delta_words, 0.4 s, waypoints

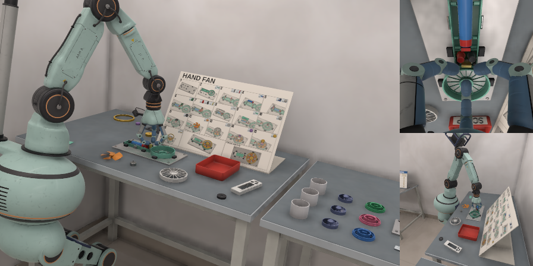R -138 607 1694, 4 100 -1, 87 -3 50, 25, tips 0 -21 133, 18 11 133, -17 10 132. Base. Camera 646, 3 30 95, 100 -9 0

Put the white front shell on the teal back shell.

R up 16 tipaway 0 close 1i500500500m500500500 B500500500
